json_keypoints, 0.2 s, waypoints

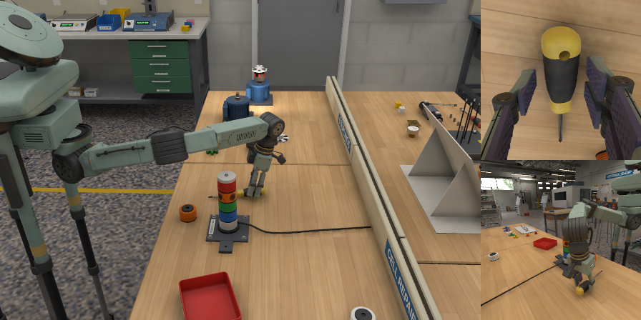R 785 115 34, -24 -5 -97, 18 -98 0, 48. Base. Camera 838 -1132 848, -7 87 -49, 100 7 -2
{"arm": {"points": [814.1, 120.6, 150.0, 779.1, 148.5, 33.5, 791.2, 81.4, 33.8]}, "base": [0.0, 0.0, 0.000]}

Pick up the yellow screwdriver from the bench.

{"arm": {"points": [811.6, 120.2, 138.8, 776.6, 148.2, 22.4, 788.7, 81.1, 22.6]}, "base": [-0.2, -0.1, 0.000]}
